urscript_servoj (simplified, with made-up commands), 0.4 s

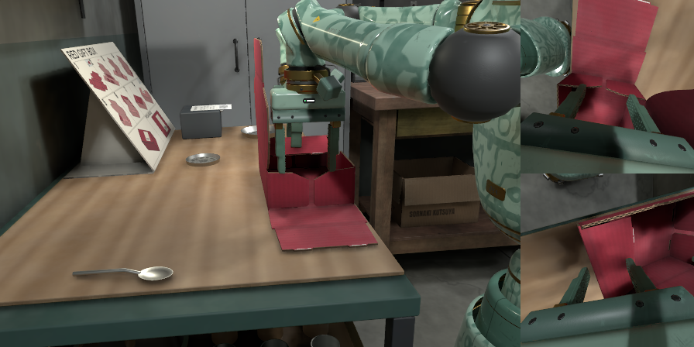R joints 106 43 -99 105 119 -79 83, 511 -134 932, 8 30 -95, -1 95 30, 62. L joints 94 19 -78 90 125 -124 22, 516 57 946, 1 0 -100, 100 -2 1, 70. Torso joints 263. Base. Camera 628 738 1163, -5 -95 -32, -100 7 -4
right: servoj([1.8471, 0.7557, -1.7208, 1.8392, 2.0744, -1.3711, 1.4489])
right: rq_move(111)
left: servoj([1.6355, 0.3259, -1.3630, 1.5705, 2.1894, -2.1583, 0.3777])
left: rq_move(92)
set_torso([0.263])
set_base([0.000, 0.000, 0.0000])

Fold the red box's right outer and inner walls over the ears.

right: servoj([1.9550, 0.5577, -1.8722, 1.7501, 2.1170, -1.5951, 1.6293])
left: servoj([1.6085, 0.3246, -1.3656, 1.5616, 2.1720, -2.1489, 0.3623])
left: rq_move(88)
set_torso([0.261])
set_base([0.000, 0.000, -0.0001])
